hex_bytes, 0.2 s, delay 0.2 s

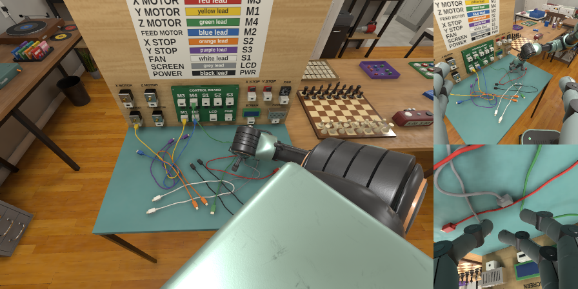R 109 608 436, 13 88 46, -89 -10 44, 18, tips 0 -24 145, 12 25 147, -12 -2 139. L -353 192 114, 70 29 65, 68 0 -73, 126, tips 0 75 145, 12 -74 147, -12 -74 147. Base. Camera 687, 0 78 62, 100 0 0

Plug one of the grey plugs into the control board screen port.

7D280A81B80191873CDB2800800800800800800800800800800800800800800800000800800800800800800800800800800800800
